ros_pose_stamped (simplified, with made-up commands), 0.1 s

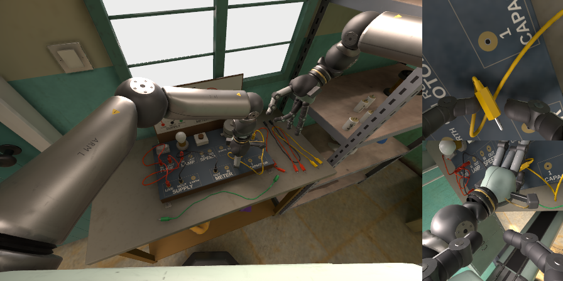R 548 -221 290, -26 68 -69, -18 -73 -66, 21, tips 0 -20 144, 23 98 133, 0 19 146, -23 103 129. L 533 -121 51, 6 -2 -100, -98 21 -6, 22, tips 0 21 129, 23 -103 129, 0 -19 131, -23 -103 129. Base. Head -1 50. Camera 133 -4 658, 64 -1 -77, -2 -100 0
right_pose: {position: {x: 0.5481, y: -0.2211, z: 0.2896}, orientation: {x: -0.917, y: 0.034, z: 0.157, w: 0.364}}
right_gripper: {position: 0.0213}
right_thumb: {thumb_x: 0.0000, thumb_y: -0.0200, thumb_z: 0.1445}
right_index: {index_x: 0.0230, index_y: 0.0978, index_z: 0.1333}
right_middle: {middle_x: 0.0000, middle_y: 0.0189, middle_z: 0.1463}
right_ring: {ring_x: -0.0230, ring_y: 0.1028, ring_z: 0.1288}
left_pose: {position: {x: 0.5327, y: -0.1215, z: 0.0505}, orientation: {x: -0.628, y: 0.778, z: -0.025, w: 0.018}}
left_gripper: {position: 0.0220}
left_thumb: {thumb_x: 0.0000, thumb_y: 0.0205, thumb_z: 0.1287}
left_index: {index_x: 0.0230, index_y: -0.1030, index_z: 0.1288}
left_middle: {middle_x: 0.0000, middle_y: -0.0192, middle_z: 0.1308}
left_ring: {ring_x: -0.0230, ring_y: -0.1027, ring_z: 0.1289}
base: {forward: 0.0000, left: 0.0000, turn_left: 0.000}
head: {pan: -0.016, tilt: 0.872}

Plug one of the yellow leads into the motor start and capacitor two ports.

right_pose: {position: {x: 0.5481, y: -0.2212, z: 0.2894}, orientation: {x: -0.917, y: 0.034, z: 0.157, w: 0.364}}
right_gripper: {position: 0.0215}
right_thumb: {thumb_x: 0.0000, thumb_y: -0.0204, thumb_z: 0.1446}
right_index: {index_x: 0.0230, index_y: 0.1019, index_z: 0.1293}
right_middle: {middle_x: 0.0000, middle_y: 0.0185, middle_z: 0.1456}
right_ring: {ring_x: -0.0230, ring_y: 0.1023, ring_z: 0.1284}
left_pose: {position: {x: 0.5328, y: -0.1215, z: 0.0506}, orientation: {x: -0.627, y: 0.778, z: -0.025, w: 0.018}}
left_gripper: {position: 0.0127}
left_thumb: {thumb_x: 0.0000, thumb_y: 0.0155, thumb_z: 0.1286}
left_index: {index_x: 0.0230, index_y: -0.1022, index_z: 0.1289}
left_middle: {middle_x: 0.0000, middle_y: -0.0141, middle_z: 0.1307}
left_ring: {ring_x: -0.0230, ring_y: -0.1027, ring_z: 0.1288}
base: {forward: 0.0001, left: 0.0000, turn_left: 0.000}
